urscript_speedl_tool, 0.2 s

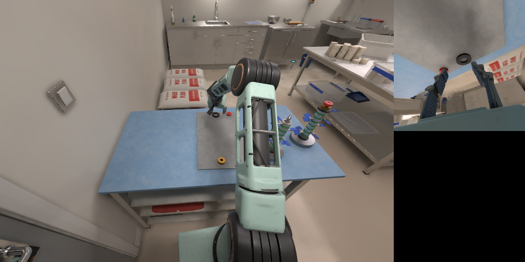R 141 591 789, 18 83 53, -95 0 31, 68. Base. Camera 679, 0 71 71, 100 0 0

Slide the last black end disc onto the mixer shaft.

speedl(in_tool([-0.001, 0.058, 0.069, -0.05, -0.04, -0.06]), a=5)
rq_move(129)
set_base([0.000, 0.000, 0.00])
